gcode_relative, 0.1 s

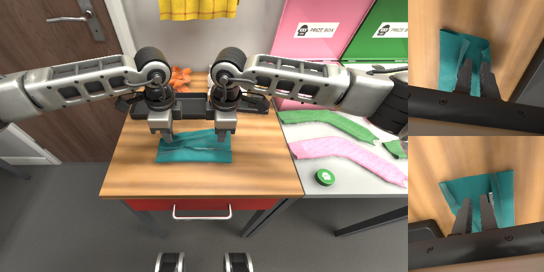R 433 -49 845, 0 0 -100, -100 0 0, 14. L 432 100 845, -1 0 -100, 100 0 -1, 14. Base. Head 0 52. Camera 115 0 1248, 62 0 -79, 0 -100 0

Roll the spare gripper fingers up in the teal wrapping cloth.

T1 G91 G1 X1.4 Y-0.1 Z3.5
T2 G91 G1 X1.2 Y0.0 Z3.5
